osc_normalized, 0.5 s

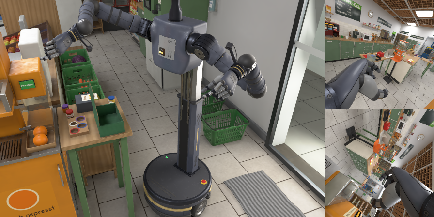R 702 -213 538, 69 -66 -31, 65 75 -15, 40, tips 15 9 124, 15 84 125, 6 43 75, -10 40 66, -21 39 60. L 415 489 488, 64 -54 -55, -73 -66 -20, 36, tips 15 -11 125, 15 -82 125, 6 -44 75, -10 -40 66, -21 -40 59. Base. Camera 1190 1035 1017, -60 -60 -54, -70 71 -1

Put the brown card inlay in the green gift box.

[-0.076, -0.099, -0.388, 0.397, 0.413, -0.080, 0.17, 0.000, 0.000, 0.000, 0.000, 0.000, 0.000, 0.000, 0.000, 0.000, 0.000, 0.000, 0.000, 0.000, 0.000, 0.000, 0.149, -0.364, -0.583, 0.014, -0.127, -0.521, 0.23, 0.000, 0.000, 0.000, 0.000, 0.000, 0.000, 0.000, 0.000, 0.000, 0.000, 0.000, 0.000, 0.000, 0.000, 0.000, 0.000, 0.000, 0.000]
